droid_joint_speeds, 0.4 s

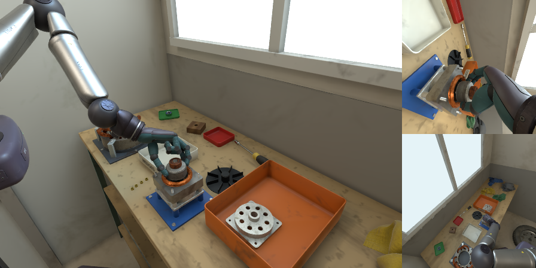R joints -35 67 -55 128 -9 -36 17, 462 -199 953, 2 -63 -77, 100 0 2, 51, tips 13 13 124, 24 78 125, 6 79 125, -10 43 56, -22 42 51. Torso joints 798. Base. Camera 221 -652 1360, 51 69 -51, 78 -62 -5

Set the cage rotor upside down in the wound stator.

[0.00, 0.01, 0.01, 0.00, 0.01, -0.01, 0.00, 0.40, -0.005, -0.101, 0.025, 0.005, 0.056, 0.008, 0.000, 0.058, 0.016, 0.000, 0.000, 0.000, 0.000, 0.000, 0.000, 0.000, 0.000, 0.000, 0.000]
